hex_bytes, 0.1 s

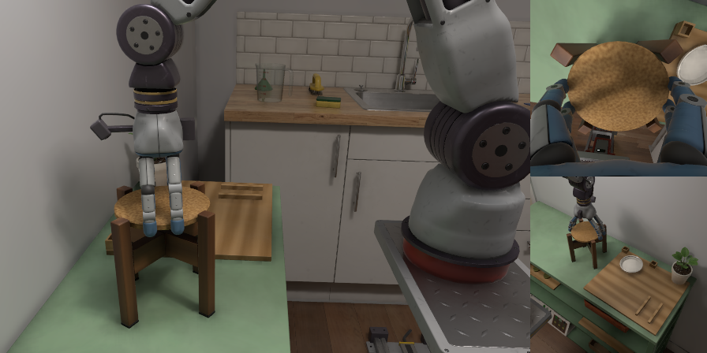R -150 283 605, 0 100 0, -24 0 97, 126, tips 19 -75 145, 18 74 146, -18 74 146, -18 -76 145. Camera 451, 1 36 93, 100 -3 0

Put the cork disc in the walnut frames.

7FE80081E800800800101800800800800800800800800800800800800
